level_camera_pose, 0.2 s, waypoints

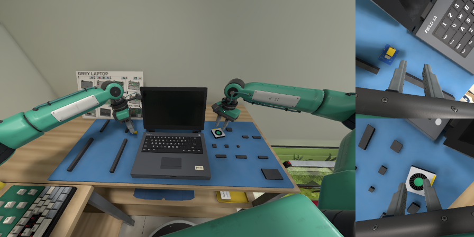R 224 444 441, -6 100 -6, -68 0 74, 28. L -236 442 423, 17 98 -11, 36 -17 -92, 28. Base. Camera 1333, 0 66 75, 100 0 0
R556611360494600494432500574028 L441611356517598489536483408028 B500500500

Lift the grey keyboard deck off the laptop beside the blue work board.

R554611357488599491411493544028 L443609349531594485559469425028
